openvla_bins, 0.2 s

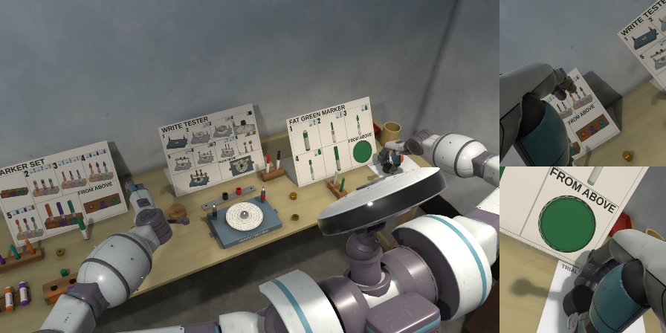R 613 -2 1883, -1 74 67, -28 -65 71, 36, tips 21 30 153, 34 86 154, 9 85 154. L -356 156 1410, -30 42 85, 39 87 -30, 119, tips 21 31 141, 30 -147 142, 6 -147 143. Base. Camera 1309, 1 -74 -67

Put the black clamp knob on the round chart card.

126 105 106 128 127 127 44 128 126 128 128 128 128 128 129 128 128 128 128 128 128 128 255 128 128 128 128 128 128 128 128 128 128 128 128
